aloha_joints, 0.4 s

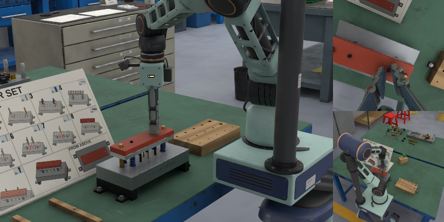R joints -103 43 -100 132 47 67 -60, 318 134 964, 0 0 -100, 59 -81 0, 16. Torso joints 320. Base. Camera -624 1220 1484, 60 -73 -32, -77 -63 -1
[-1.806, 0.755, -1.752, 2.304, 0.826, 1.168, -1.045, 0.11, 0.320, 0.000, 0.000, 0.000]

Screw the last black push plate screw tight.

[-1.827, 0.669, -1.727, 2.299, 0.753, 1.106, -1.686, 0.06, 0.319, 0.000, 0.000, 0.000]
